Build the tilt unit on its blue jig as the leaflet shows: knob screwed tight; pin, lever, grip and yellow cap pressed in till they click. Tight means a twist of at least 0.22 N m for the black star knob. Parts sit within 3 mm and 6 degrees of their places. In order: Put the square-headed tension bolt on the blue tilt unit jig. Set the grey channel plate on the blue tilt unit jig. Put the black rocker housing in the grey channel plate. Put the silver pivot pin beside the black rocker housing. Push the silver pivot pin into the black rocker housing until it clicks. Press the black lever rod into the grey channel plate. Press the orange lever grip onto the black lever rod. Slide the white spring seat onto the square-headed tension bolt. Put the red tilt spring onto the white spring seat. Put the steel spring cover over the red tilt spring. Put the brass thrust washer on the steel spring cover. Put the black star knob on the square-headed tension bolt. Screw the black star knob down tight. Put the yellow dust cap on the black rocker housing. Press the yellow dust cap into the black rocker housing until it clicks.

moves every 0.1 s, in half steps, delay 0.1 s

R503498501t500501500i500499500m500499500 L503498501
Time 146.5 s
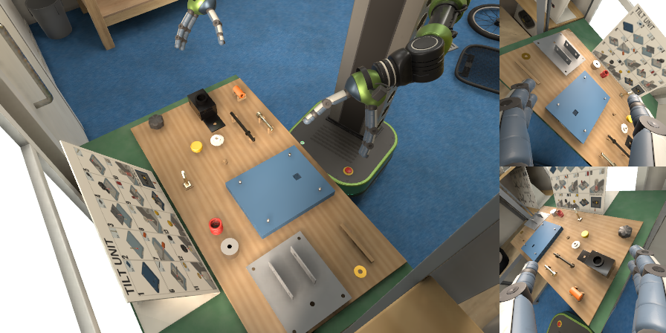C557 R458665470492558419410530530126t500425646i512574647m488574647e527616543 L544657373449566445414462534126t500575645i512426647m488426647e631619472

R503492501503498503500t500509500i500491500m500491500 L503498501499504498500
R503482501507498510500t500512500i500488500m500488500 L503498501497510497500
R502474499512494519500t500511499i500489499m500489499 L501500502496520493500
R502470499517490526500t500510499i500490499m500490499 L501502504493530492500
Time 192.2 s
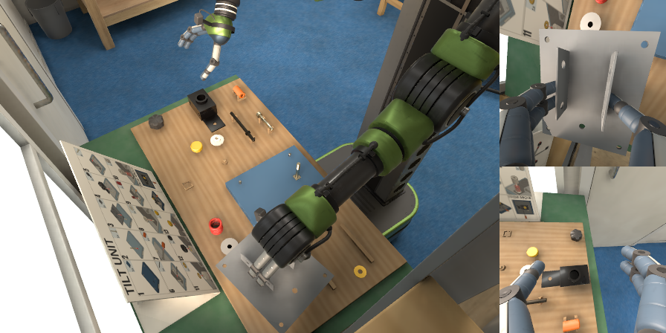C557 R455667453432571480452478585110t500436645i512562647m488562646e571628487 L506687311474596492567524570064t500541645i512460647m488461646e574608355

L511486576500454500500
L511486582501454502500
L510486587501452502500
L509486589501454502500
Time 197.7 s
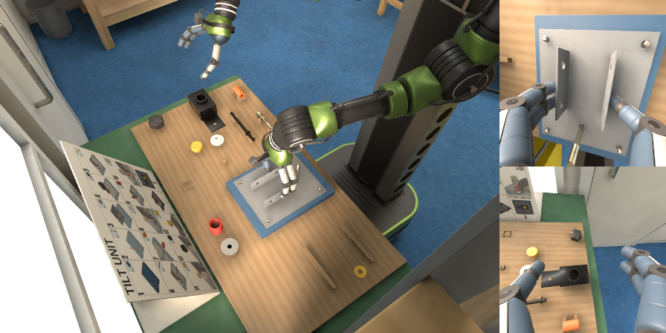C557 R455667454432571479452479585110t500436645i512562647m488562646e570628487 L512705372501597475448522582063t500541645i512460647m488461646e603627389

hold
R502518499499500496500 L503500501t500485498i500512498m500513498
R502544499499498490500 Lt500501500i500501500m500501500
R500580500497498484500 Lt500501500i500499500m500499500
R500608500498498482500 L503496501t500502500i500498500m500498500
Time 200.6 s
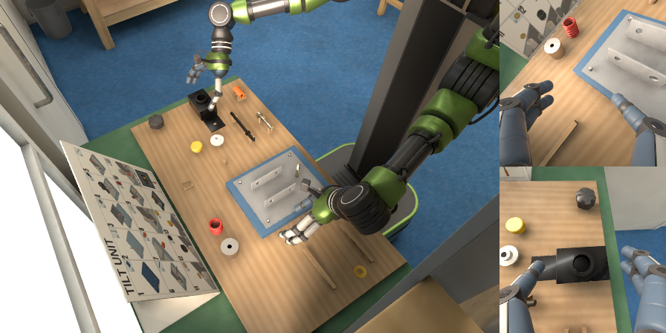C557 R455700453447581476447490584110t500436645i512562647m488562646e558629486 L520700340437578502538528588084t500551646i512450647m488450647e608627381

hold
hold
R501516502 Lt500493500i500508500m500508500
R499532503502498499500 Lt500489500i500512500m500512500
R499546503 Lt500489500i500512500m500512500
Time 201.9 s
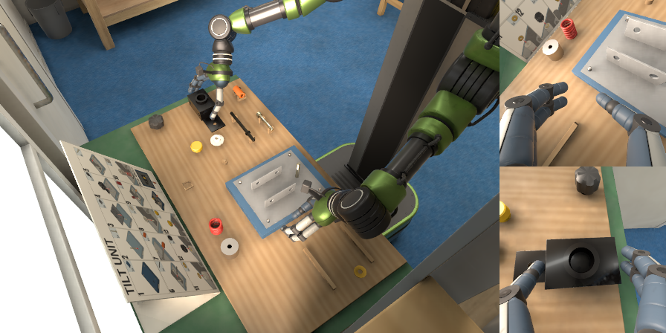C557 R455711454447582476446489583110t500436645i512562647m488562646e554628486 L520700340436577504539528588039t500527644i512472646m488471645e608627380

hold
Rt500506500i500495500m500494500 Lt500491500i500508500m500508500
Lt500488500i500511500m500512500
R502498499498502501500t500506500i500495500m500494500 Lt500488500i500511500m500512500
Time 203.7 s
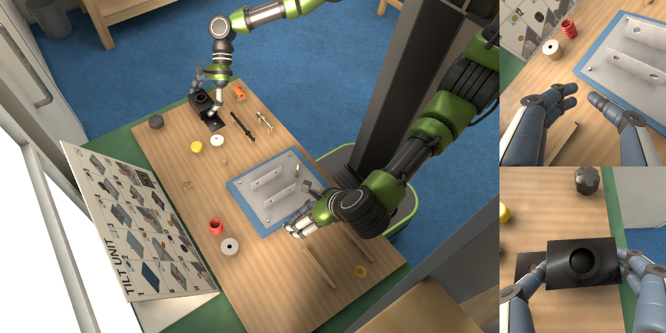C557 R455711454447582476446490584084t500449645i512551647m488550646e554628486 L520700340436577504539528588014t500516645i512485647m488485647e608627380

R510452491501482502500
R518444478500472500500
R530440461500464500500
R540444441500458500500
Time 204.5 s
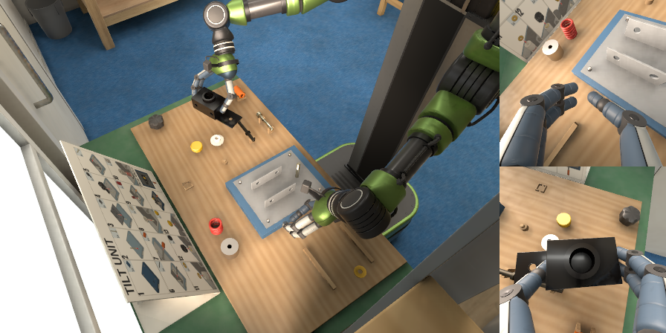C557 R465695438460582458418489557084t500449645i512551647m488550646e556629486 L520700340436577504539528588014t500516645i512485647m488485647e608627380

R568466395498452501500
R569468392497452499500
R570470390497452499500
R572474389499452498500
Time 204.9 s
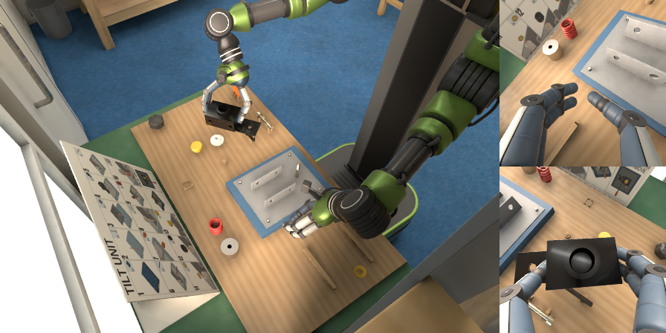C557 R477690419474582449406489531084t500449645i512551647m488550646e555629484 L520700340436577504539528588014t500516645i512485647m488485647e608627380

R572476389499452498500
R570476390498452501500
R570478390498452501500
R567480393497454499500
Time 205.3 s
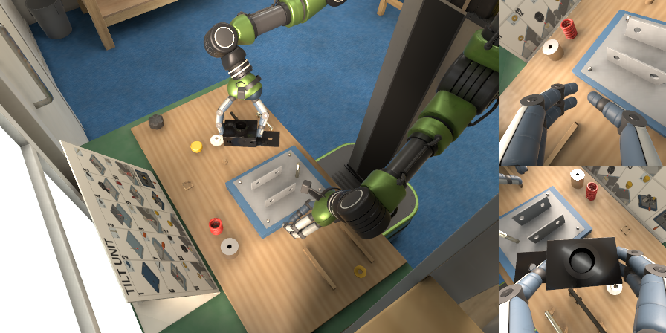C557 R490686400489582443401489503084t500449645i512551647m488550646e551628480 L520700340436577504539528588014t500516645i512485647m488485647e608627380

R564482398499454498500
R562486405499452498500
R556490411500452500500
R549494422500454500500
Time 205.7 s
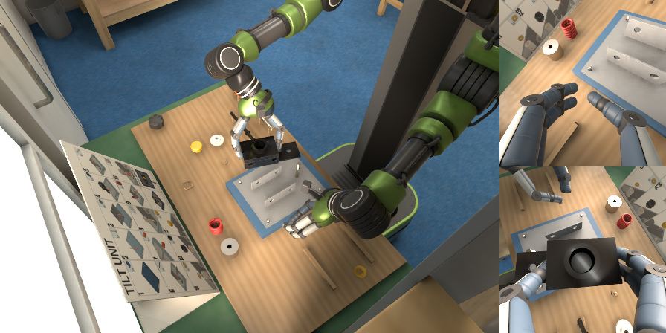C557 R501684382506582443404489475084t500449645i512551647m488550646e544626471 L520700340436577504539528588014t500516645i512485647m488485647e608627380

R539500437498456501500
R529504458499462498500
R516506476499470498500
R508504491500480500500
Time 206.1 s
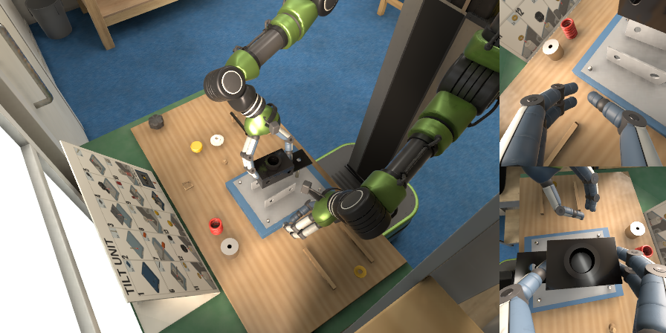C557 R508685371520582446413490452084t500449645i512551647m488550646e538621459 L520700340436577504539528588014t500516645i512485647m488485647e608627380

hold
hold
hold
hold
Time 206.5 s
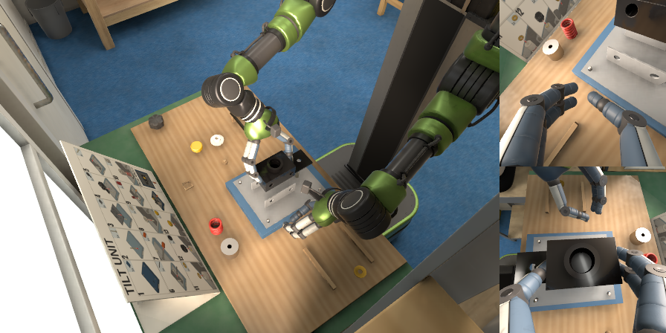C557 R509686371524582447416489446084t500449645i512551647m488550646e535620455 L520700340436577504539528588014t500516645i512485647m488485647e608627380

hold
hold
L499500503
hold
L501498502
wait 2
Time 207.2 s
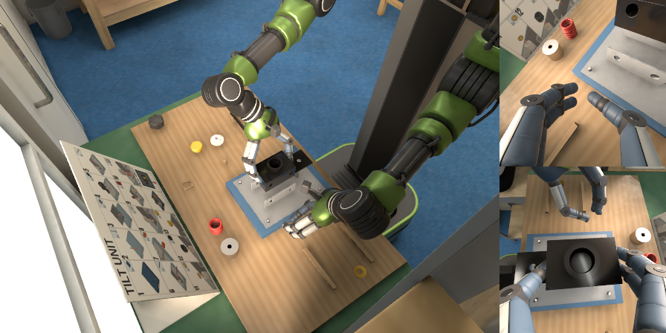C557 R509686371524582447416489446084t500449645i512551647m488550646e535620455 L520700340436577504539528588014t500516645i512485647m488485647e608627380

hold
R501504502497500499500
R501510504497500497500
R501512504497500497500
R501510504497500497500
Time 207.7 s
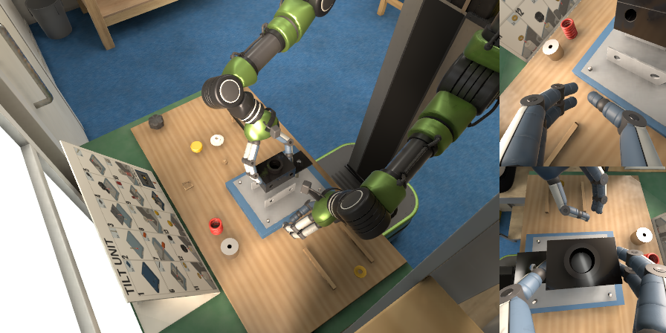C557 R509687371524581447416490446084t500449645i512551647m488550646e535619455 L520700340436577504539528588014t500516645i512485647m488485647e608627380

R501510502
R501508502
R501504502
hold
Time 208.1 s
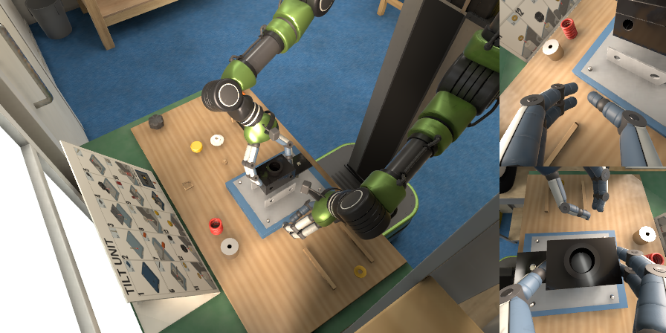C557 R509690371525580446416490446084t500449645i512551647m488550646e534619455 L520700340436577504539528588014t500516645i512485647m488485647e608627380

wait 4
R499494504
hold
hold
hold
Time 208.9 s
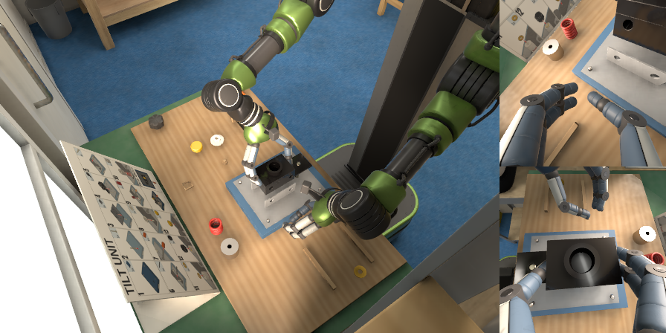C557 R509690371525580446416490446084t500449645i512551647m488550646e534619455 L520700340436577504539528588014t500516645i512485647m488485647e608627380

R501510504
R501524502500502500500
R501528502
R501522502
R501514504
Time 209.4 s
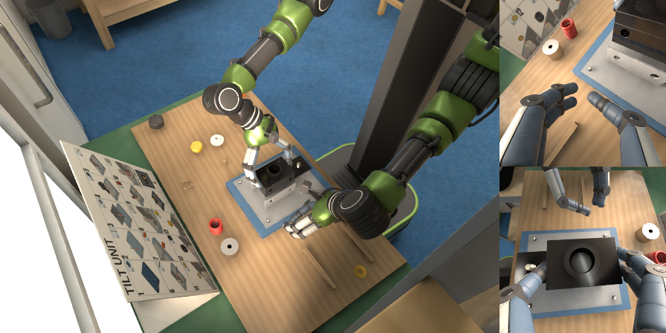C557 R509693371525580446416490447084t500449645i512551647m488550646e533618454 L520700340436577504539528588014t500516645i512485647m488485647e608627380

R501514504
R501518504
R501528504
R501532502
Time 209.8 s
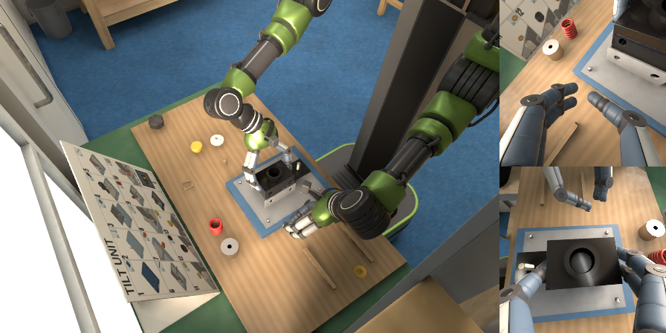C557 R509697371525580446416490447084t500449645i512551647m488550646e532618453 L520700340436577504539528588014t500516645i512485647m488485647e608627380

R501534502
R501528502
R501518502
hold
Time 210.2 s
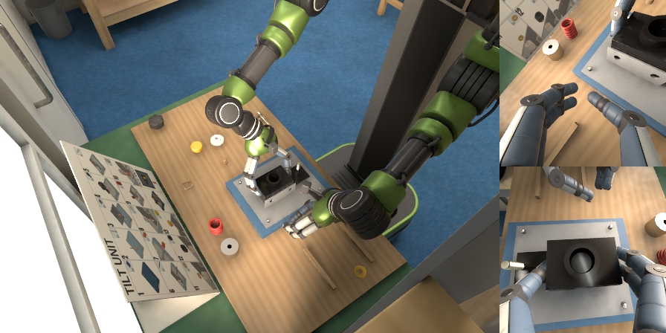C557 R508703371525580446416490447084t500449645i512551647m488550646e530615449 L520700340436577504539528588014t500516645i512485647m488485647e608627380

hold
hold
hold
R501500502t500524498i500482499m500481499
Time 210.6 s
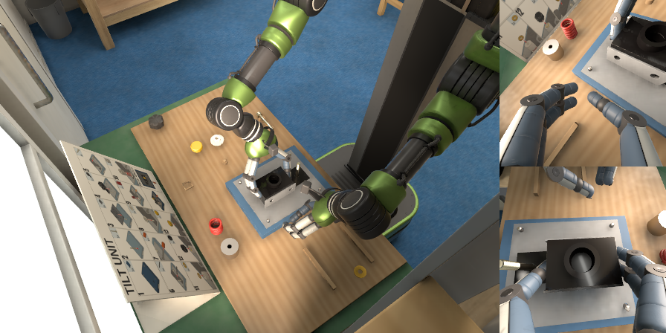C557 R509704371525580446416490447084t500449645i512551647m488550646e529614449 L520700340436577504539528588014t500516645i512485647m488485647e608627380

Rt500508500i500494500m500494500
Rt500499500i500501500m500501500
R503496501t500498500i500502500m500502500
R503482501t500497500i500503500m500503500
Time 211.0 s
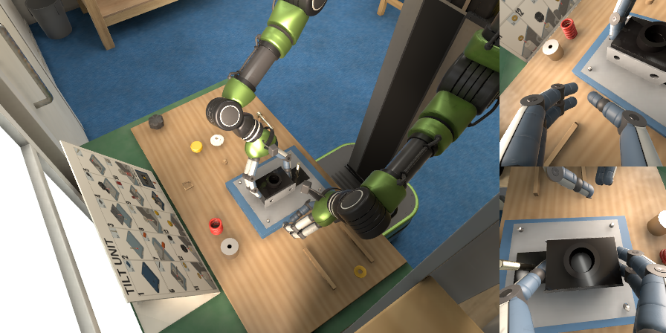C557 R508704371525580446416490447088t500447645i512553647m488551646e529614448 L520700340436577504539528588014t500516645i512485647m488485647e608627380

R503466503t500497500i500504500m500504500
R501458504t500493500i500507500m500507500
R501460504t500495500i500504500m500505500
R501472502
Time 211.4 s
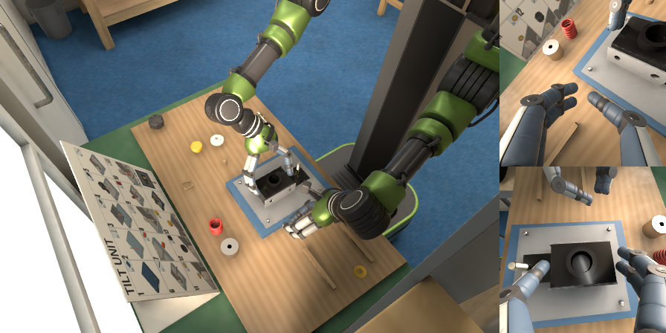C557 R509699371525580446416490447099t500442645i512558647m488557646e531616451 L520700340436577504539528588014t500516645i512485647m488485647e608627380

Rt500499501
hold
hold
Rt500501500
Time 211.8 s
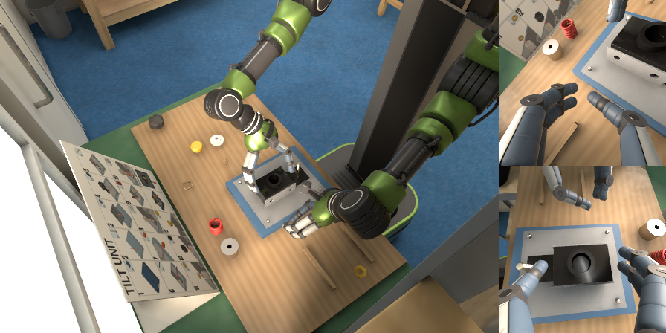C557 R508697371525580446416490447101t500440646i512559647m488558646e532617452 L520700340436577504539528588014t500516645i512485647m488485647e608627380

R503496503t500504500i500496500m500495500
R503478503500502506500t500511500i500488500m500487500
R504456507500504515500t500511500
R504432520501508525500t500511500i500488500m500488500
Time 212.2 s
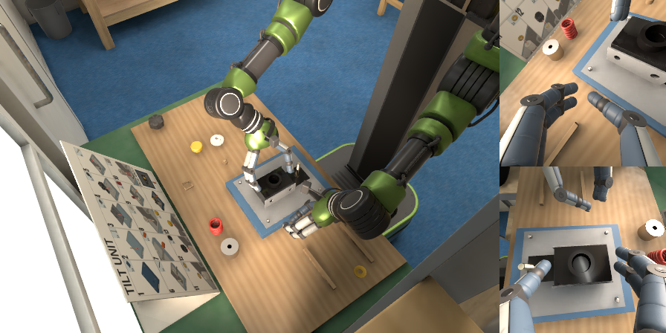C557 R508695371523581446416489448087t500447646i512551647m488550646e533618453 L520700340436577504539528588014t500516645i512485647m488485647e608627380

R507422536502510533500t500511500i500488500m500488500
R508430560500512540500t500511500i500488500m500488500
R510448585501514542500t500511500i500488500m500488500
R511478610502514541500t500512500i500488500m500488500
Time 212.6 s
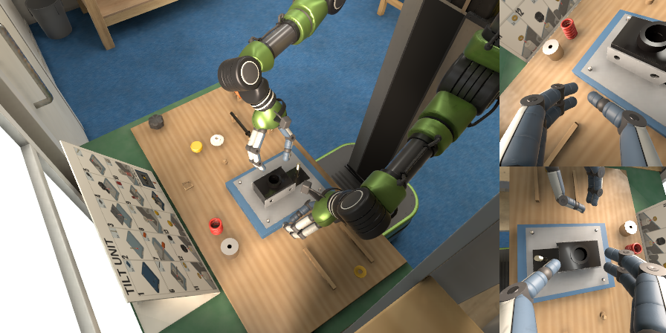C557 R509683377503584445417472452059t500460646i512537647m488536646e544625465 L520700340436577504539528588014t500516645i512485647m488485647e608627380

R510502625504514539500t500512500i500488500m500488500
R508524634504512532500t500513500i500488500m500489500
R508536634505510528500t500504499i500497499m500498500
R508546632508510525500t500512496i500490497m500491497
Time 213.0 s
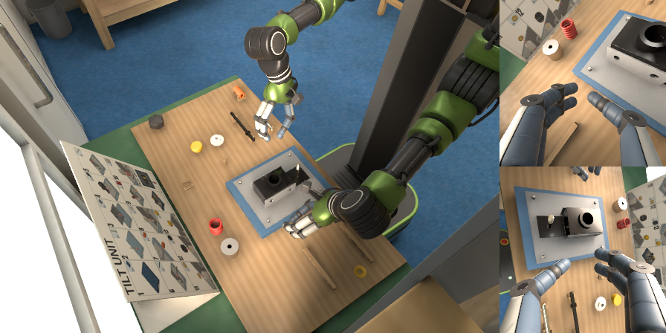C557 R510684399481583447421455458031t500475646i512524647m488523647e560629485 L520700340436577504539528588014t500516645i512485647m488485647e607627380

R507552628509508522500t500504499i500497499m500498499
R506556626513510523500t500512497i500491498m500491498
R505560622515510522500t500498502i500500502m500501502
R503562610519512526500t500503499i500497500m500497500
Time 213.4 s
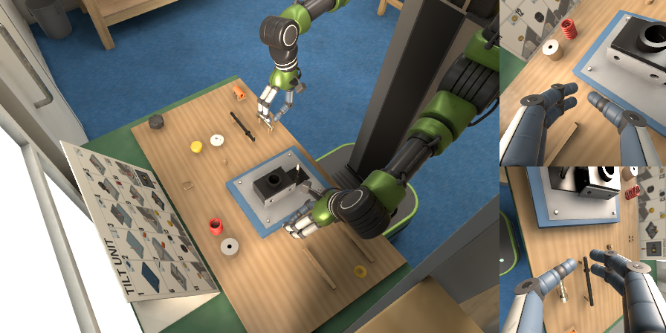C557 R510693421467582453426447460015t500484643i512517645m488517645e574627499 L520700340436577504539528588014t500516645i512485647m488485647e607627380

R500560592520512525500t500495502i500503501m500503501
R498548561518510524500m500502501
R498534532514508517500
R498520513509504510500i500501501
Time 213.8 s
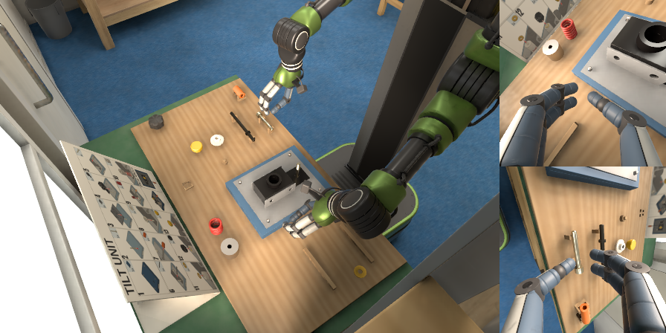C557 R509703436452581465431441458021t500480645i512519646m488519646e582624507 L520700340436577504539528588014t500516645i512485647m488485647e607627380

hold
hold
hold
hold
R494516494
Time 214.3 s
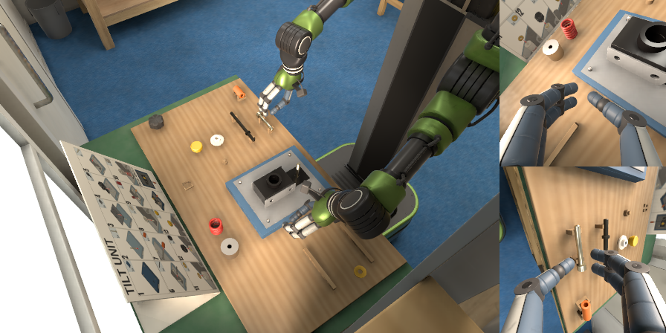C557 R508705437450580468432440457023t500480645i512519647m488519647e581624507 L520700340436577504539528588014t500516645i512485647m488485647e607627380

R486532488501500502500
R481538487
R484532490
R492520496
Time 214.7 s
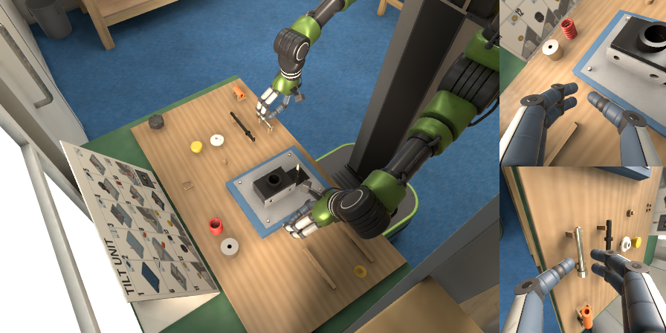C557 R506709435449580468433440457023t500480645i512519647m488519647e579625505 L520700340436577504539528588014t500516645i512485647m488485647e607627380

hold
hold
hold
hold
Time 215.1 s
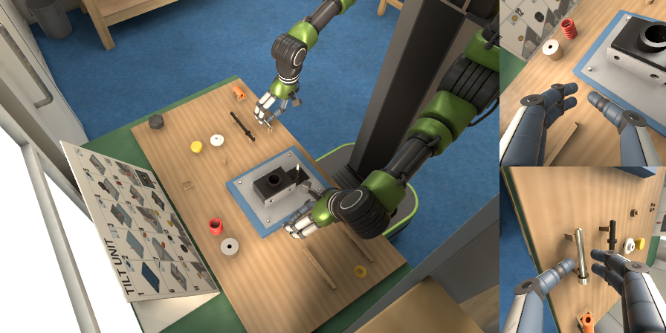C557 R505711434449580468433440457023t500480645i512519647m488519647e578626503 L520700340436577504539528588014t500516645i512485647m488485647e607627380

hold
hold
R500500500
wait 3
Rt500505500i500494500m500495500
R502500499498502501500
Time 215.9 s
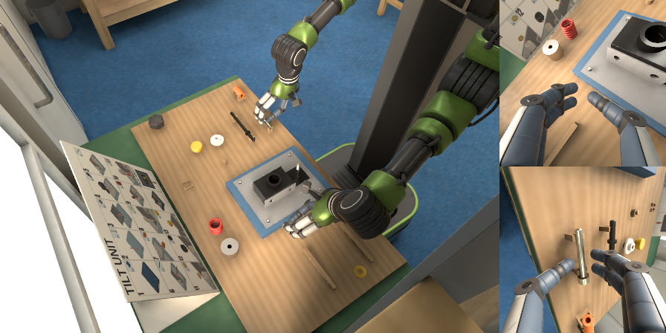C557 R505712434449580468433440457022t500480645i512519647m488519647e578626503 L520700340436577504539528588014t500516645i512485647m488485647e607627380

Rt500505500i500494500m500494500
R503500501t500505500i500494500m500494500
Rt500505500i500494500m500494500
Rt500505500i500494500m500494500
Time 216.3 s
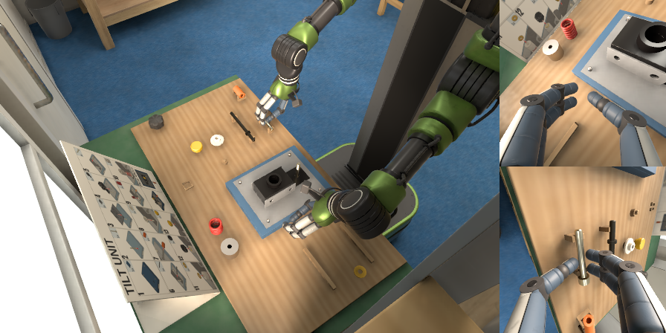C557 R505712434449580468432440458009t500486646i512512647m488512647e578626503 L520700340436577504539528588014t500516645i512485647m488485647e607627380

Rt500502499i500498499m500498499
Rt500506497i500495497m500495497
Rt500510495i500492496m500493496
R500498500500498500500t500511495i500492496m500492496
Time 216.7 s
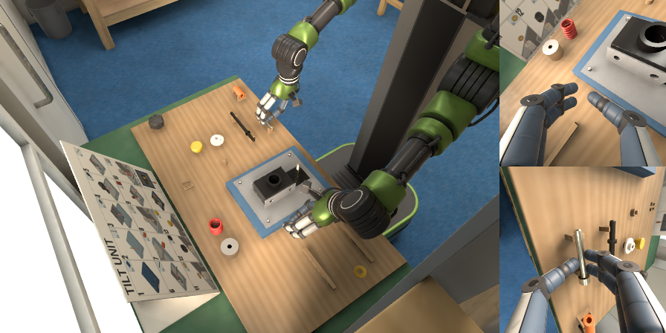C557 R505712434449580468432439458006t500487645i512510647m488511647e578626503 L520700340436577504539528588014t500516645i512485647m488485647e607627380

Ri500492497m500492497
R501496502
R501486502
R502472499
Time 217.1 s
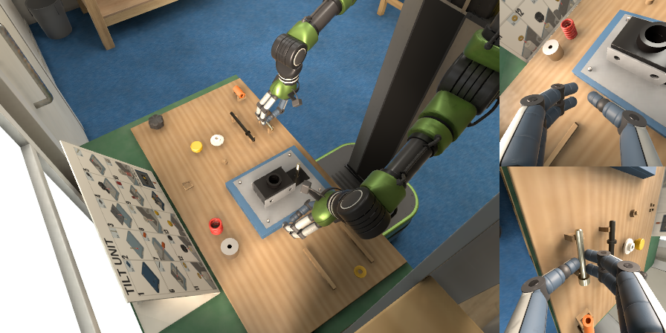C557 R505711434449580467433440457005t500488645i512510647m488510646e578626503 L520700340436577504539528588014t500516645i512485647m488485647e607627380

R496458489
R492446473
R478442442
R469444413
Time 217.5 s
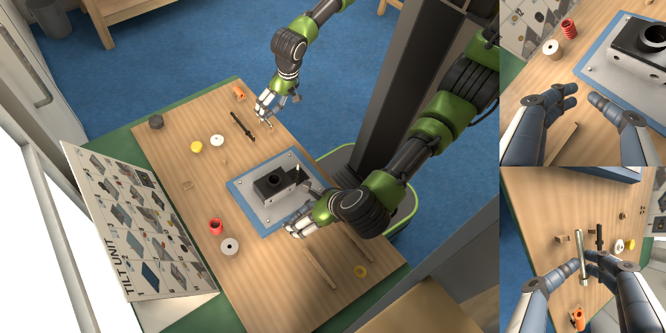C557 R504704431449580467433440457005t500488645i512510647m488510646e578626504 L520700340436577504539528588014t500516645i512485647m488485647e607627380

R459458389
R455476378
R456496373
R461514374
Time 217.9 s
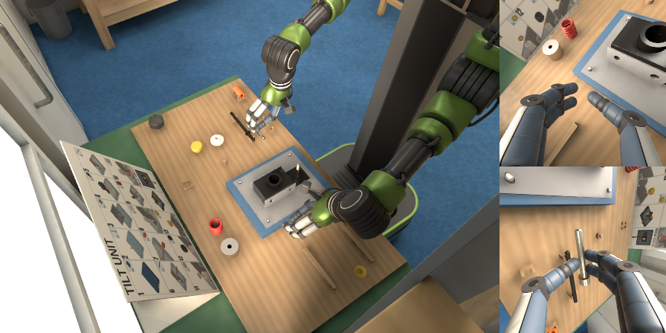C557 R497698412449580468433439457005t500488645i512510647m488510646e567628493 L520700340436577504539528588014t500516645i512485647m488485647e607627380

R467528380500500500500
R477534392
R490530415
R500520439
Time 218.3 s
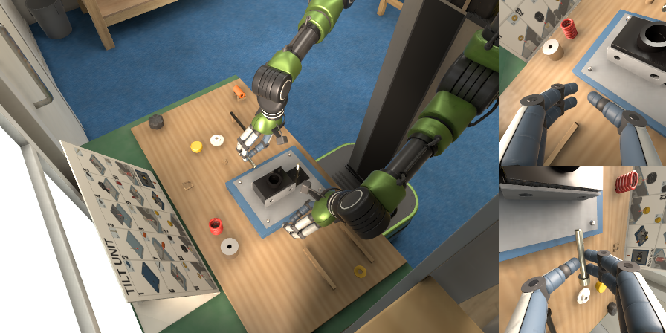C557 R491703391449580468433439457005t500488645i512510647m488510646e554628475 L520700340436577504539528588014t500516645i512485647m488485647e608627380

R504510467
hold
hold
hold
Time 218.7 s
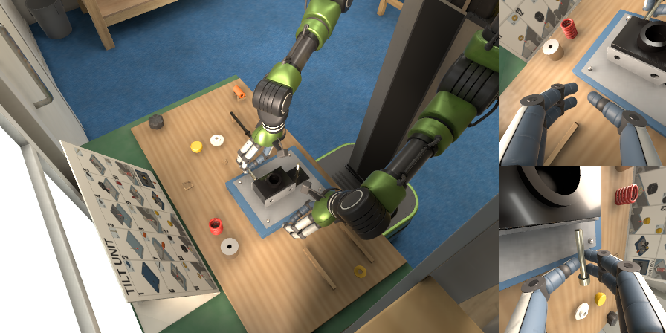C557 R492705385449580468433440457005t500488645i512510647m488510646e551626468 L520700340436577504539528588014t500516645i512485647m488485647e608627380

hold
hold
hold
R503500497 L496500508506504500500
R504500492499500498500t500509496i500491496 L490502516515506500500
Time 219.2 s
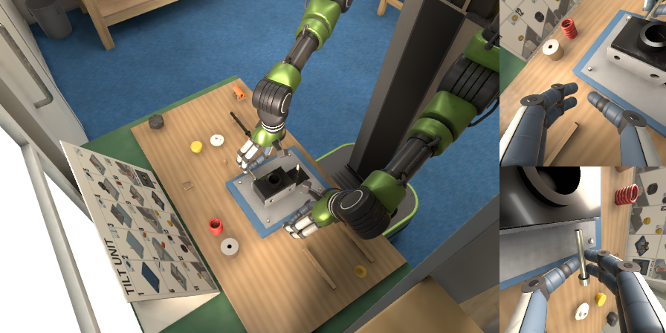C557 R492705385449580468433440457005t500488645i512510647m488510646e551626468 L520700340436577504539528588014t500516645i512485647m488485647e608627380

R505500490 L479506534525510499500
R505500490 L467510550533512498500
R508498491 L463516556535514499500
R508498493 L464518551534514500500
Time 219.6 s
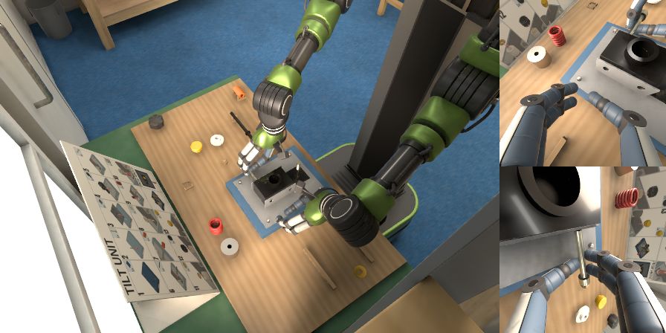C557 R493705383450580468432440457005t500488645i512510646m488510646e550626466 L516702346437575520544514589014t500516645i512485647m488485647e602625376

L476516537525510500500
L488514521517506501500
R503498501 L499516509509504501500
L501516504
